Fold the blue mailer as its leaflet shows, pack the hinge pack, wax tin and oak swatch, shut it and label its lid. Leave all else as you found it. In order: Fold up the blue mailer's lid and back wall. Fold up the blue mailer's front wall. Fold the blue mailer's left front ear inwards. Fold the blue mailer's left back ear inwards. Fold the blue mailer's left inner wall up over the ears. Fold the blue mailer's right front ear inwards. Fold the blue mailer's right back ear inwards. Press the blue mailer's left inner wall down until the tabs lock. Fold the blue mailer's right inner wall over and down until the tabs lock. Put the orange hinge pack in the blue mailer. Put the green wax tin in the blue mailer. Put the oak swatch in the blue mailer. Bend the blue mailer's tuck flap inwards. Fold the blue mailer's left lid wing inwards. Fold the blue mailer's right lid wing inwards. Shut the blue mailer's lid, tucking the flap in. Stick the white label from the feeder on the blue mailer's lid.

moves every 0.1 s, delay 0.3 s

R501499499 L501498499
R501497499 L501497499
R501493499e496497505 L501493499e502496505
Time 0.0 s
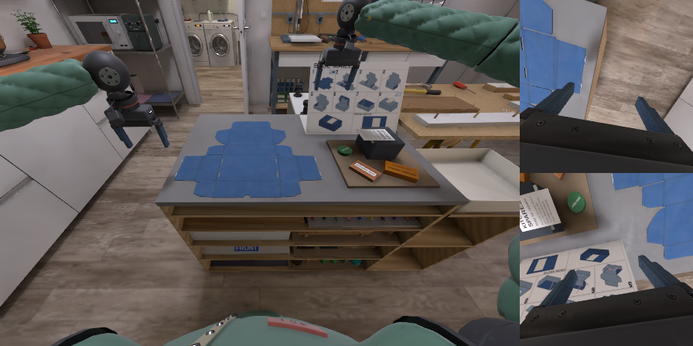C545 R569561423500600500400500497110e651523329 L407586365500600500400500497110e315548282

R501488499e496491505 L500488499e502490505
R501483499e496486504 L500483499e502485505
R501479498e495484505 L501479498e502483505
R500474499e495480505 L501474499e503480506
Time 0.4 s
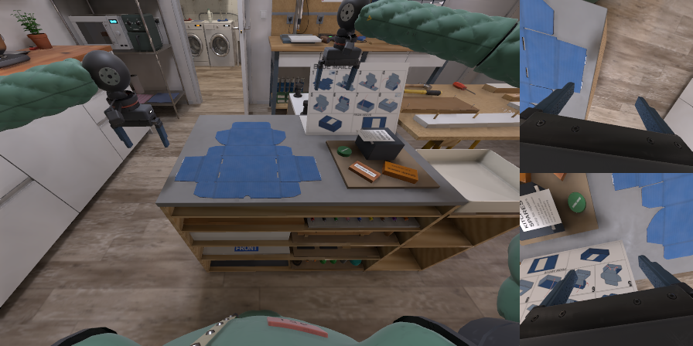C545 R569561423500600500400500497110e651524328 L407586365500600500400500497110e315549281

R500472499e495478505 L501472499e503478506
R501474499e495479505 L501474499e502478506
R501475499e495480505 L501474499e502478506
R501479499e495481505 L501478499e502480505
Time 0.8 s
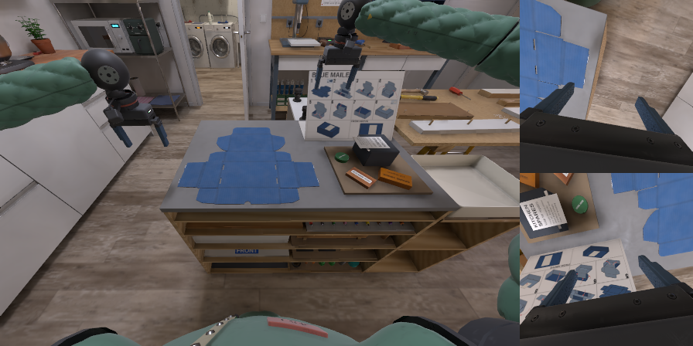C545 R569560423500600500400500497110e651524328 L407585365500600500400500497110e315549282

R501479499e495482505 L501478499e502481505
R501480499e496484505 L500479499e502482505
R501478499e496482505 L500478500e502481505
R501477499e496480505 L501477499e502480506
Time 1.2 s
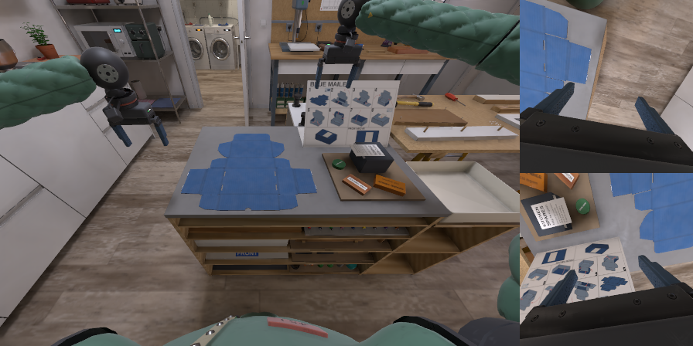C545 R569559423500600500400500497110e651524328 L407584365500600500400500497110e315549282

R501475499e495479505 L501475499e503478506
R501477498e495481505 L501477499e502479506
R501478498e495482505 L501478499e502481506
R501480499e495483505 L501480499e502482506
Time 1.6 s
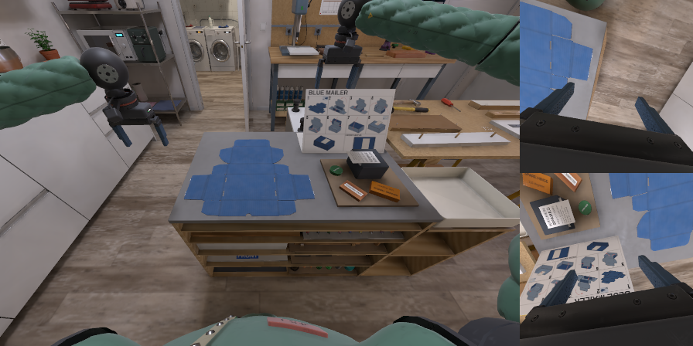C545 R569559423500600500400500497110e651524328 L407584365500600500400500497110e315549281

R501480499e495483505 L501480499e502482506
R500480499e495483505 L501479499e502483506
R500480499e495483506 L501478498e502483506
R501478499e495482506 L501478499e502481506
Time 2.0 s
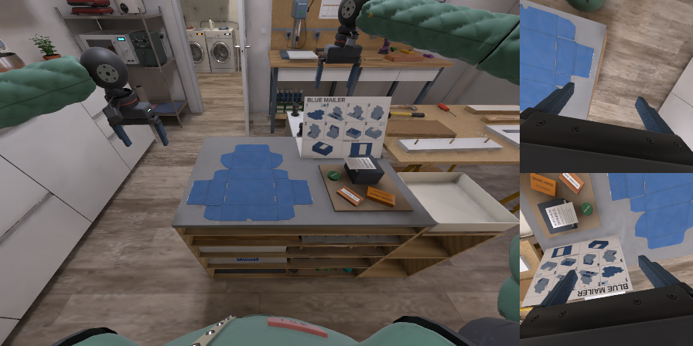C545 R569559423500600500400500497110e651524328 L407584365500600500400500497110e315549281

R501477498e495480505 L500477499e502479506
R501479498e495482505 L501479499e502480506
R501482499e495484505 L501482499e502482506
R501488499e496488506 L501487499e502486505
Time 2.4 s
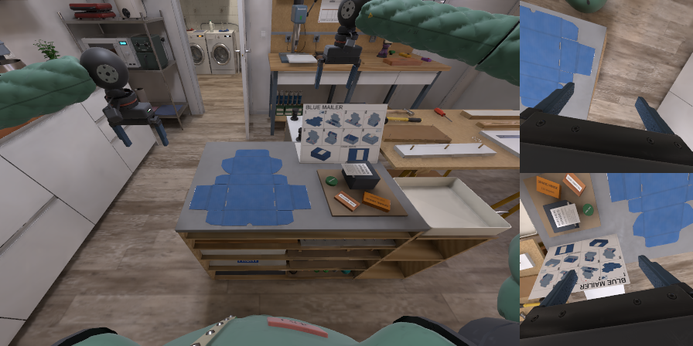C545 R569559423500600500400500497110e651524328 L407584365500600500400500497110e315549281

R501493499e496494505
L501497499
hold
hold
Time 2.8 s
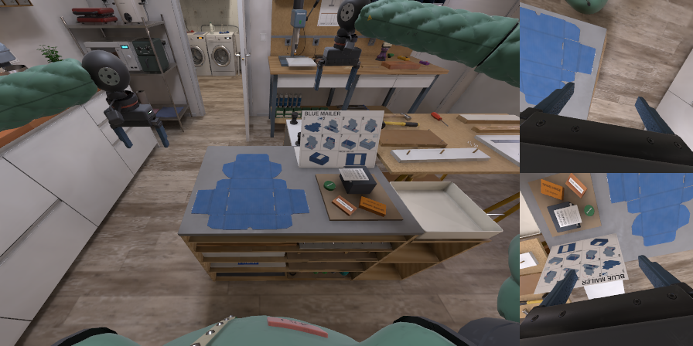C545 R569561423500600500400500497110e651524328 L407586365500600500400500497110e315549281

hold
hold
B495500500
B482498498
B467497497
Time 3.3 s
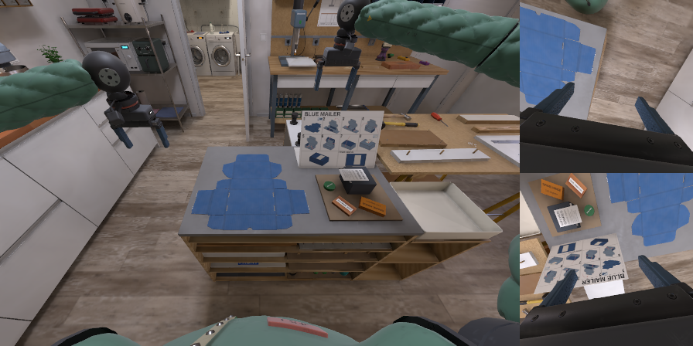C545 R569561423500600500400500497110e651523328 L407586365500600500400500497110e315549281

L502494493 B455496496
B450496494
B453497494
B463497497
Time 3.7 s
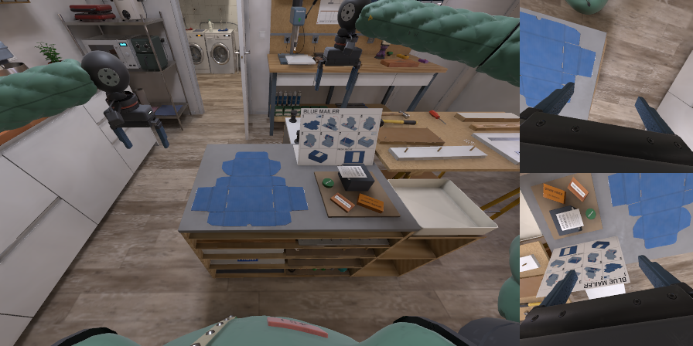C546 R569562421500600499400500497110e653523324 L408587363500600499400500497110e315548277

B481498499
hold
hold
hold
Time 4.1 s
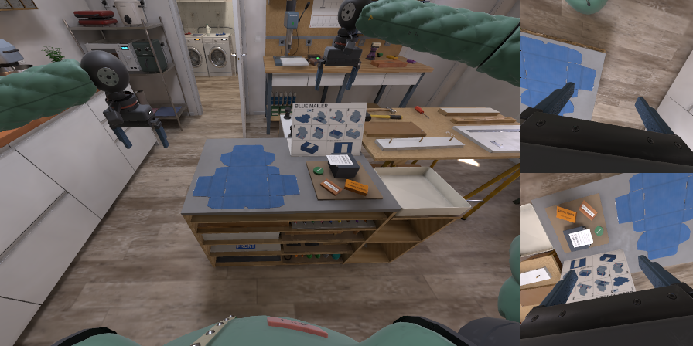C545 R569559424500600501400500497110e651524331 L407585366500600501400500497110e314549284

hold
hold
hold
hold
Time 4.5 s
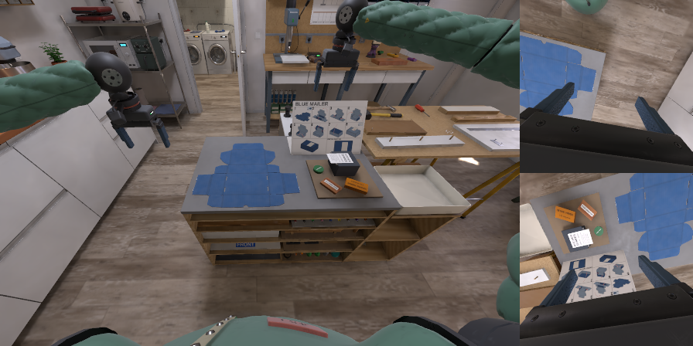C546 R569563424500600499400500497110e651523327 L407587365500600499400500497110e315548280

hold
hold
R499502499500500500460 L502502502500500500460
R492518496501500499460 L508515512502500500460
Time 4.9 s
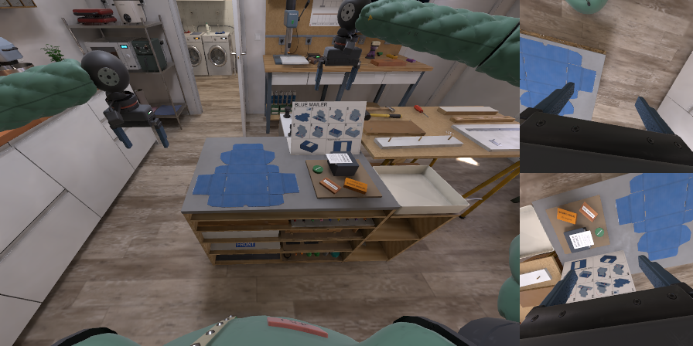C545 R569560423500600500400500497110e651523329 L407585365500600500400500497110e315549282

R485538495502500498460 L514530525503500500460
R481549497503500498460 L517538533503500500460
R479552499503500498460e489518514 L517541536503500500460
R479551498502500498460e487517515 L517541536503500501460
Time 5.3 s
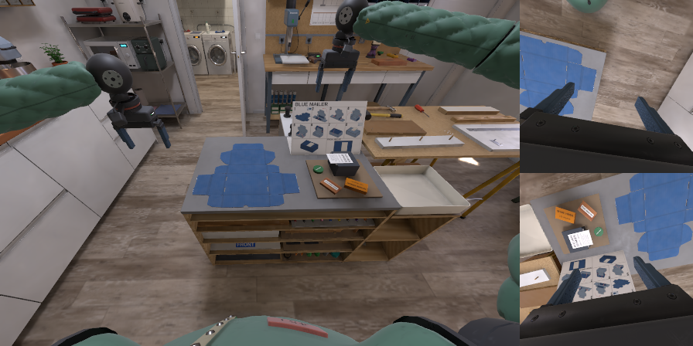C545 R567564423501600500400501497083e651525329 L409589368500600501400500497100e316550283

R479548497503500498460e485517516 L517539535503500501460
R480548496503501498500 L518539533504500500500e521516532
R479547496503500498460 L518539533504500500500e522515532
R479549496503500498470 L517539534504500500500
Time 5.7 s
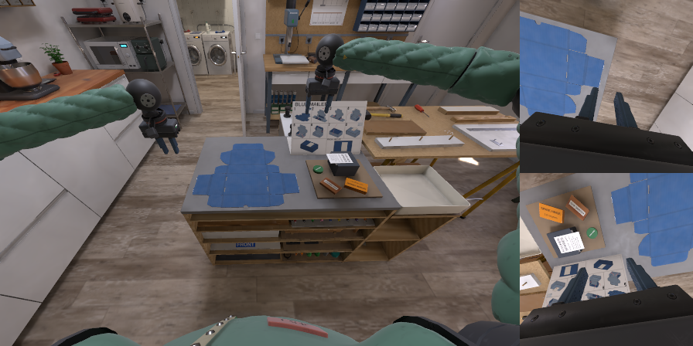C545 R558587422504600504400505497070e648532332 L415607383500600504400500497020e322556295

R480550497503500498500 L517540536504500500500
R480547498502500498500 L517538535503500500500
R480549497502500498500e476522519 L517539533503500500500
R480548497503500498500 L515539530503500500500
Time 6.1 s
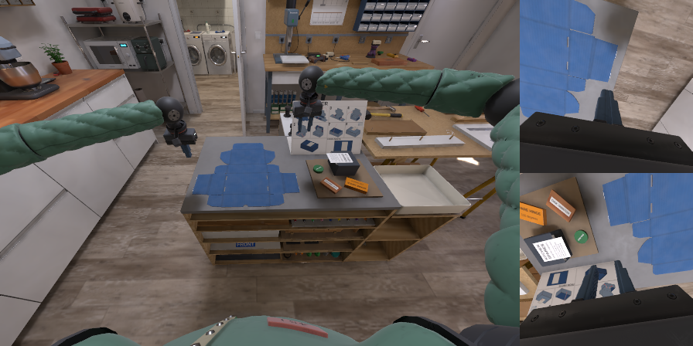C545 R549608421508599508400508498029e643539338 L423624398500600508400500497000e330561307

R480548496503500498500 L513539525503500500500
R481548496503501498500 L510542514503500500500
R484546497 L507539504
R489545496 L503524500
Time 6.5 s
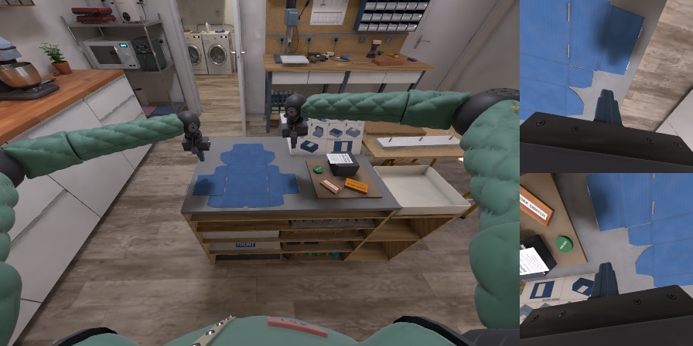C546 R540631420512599511401512498000e636548343 L429643412500599512400500497000e340571317

R493541495501499500500 L502507499
R498524497
R500506498
R501498499
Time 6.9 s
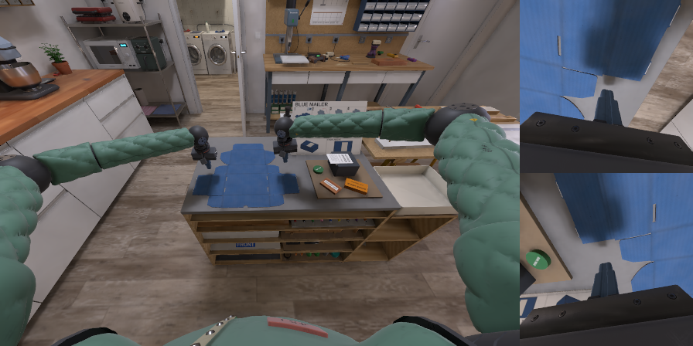C546 R533652419514598513401514500000e628559348 L433659416500599514400500497000e345579320

hold
hold
hold
R501498498 L502498498
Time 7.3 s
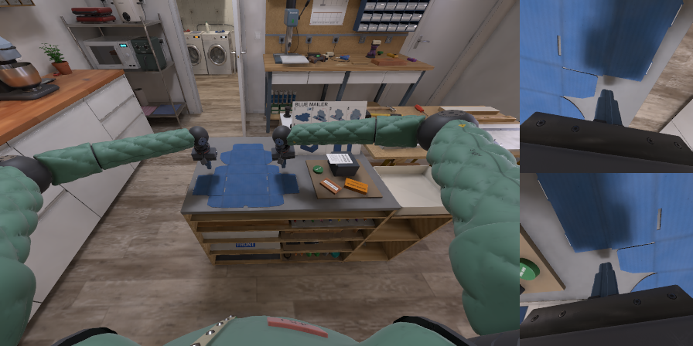C546 R532659418514598514401514499000e627562349 L433659416500599514400500497000e345579320

R501497498 L502497498
hold
hold
hold
R500508499e491505505 L501507498e507504506
